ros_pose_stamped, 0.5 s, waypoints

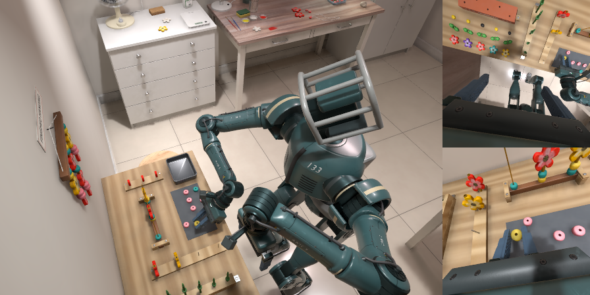R 483 -71 53, 71 -1 -71, -2 -100 -1, 22. L 416 206 369, 0 0 -100, 0 -100 0, 110. Base. Camera 633 484 1165, -27 -59 -76, -91 40 0
right_pose: {position: {x: 0.4831, y: -0.0707, z: 0.0528}, orientation: {x: -0.924, y: 0.011, z: -0.382, w: 0.000}}
right_gripper: {position: 0.0223}
left_pose: {position: {x: 0.4157, y: 0.2064, z: 0.3686}, orientation: {x: -1.000, y: -0.001, z: 0.001, w: 0.001}}
left_gripper: {position: 0.1100}
base: {forward: 0.0000, left: 0.0000, turn_left: 0.000}

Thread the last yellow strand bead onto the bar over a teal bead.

right_pose: {position: {x: 0.5703, y: -0.0804, z: 0.1404}, orientation: {x: -0.924, y: 0.009, z: -0.383, w: 0.000}}
right_gripper: {position: 0.0164}
left_pose: {position: {x: 0.4153, y: 0.2066, z: 0.3686}, orientation: {x: -1.000, y: -0.001, z: -0.001, w: 0.000}}
base: {forward: -0.0002, left: 0.0001, turn_left: 0.000}
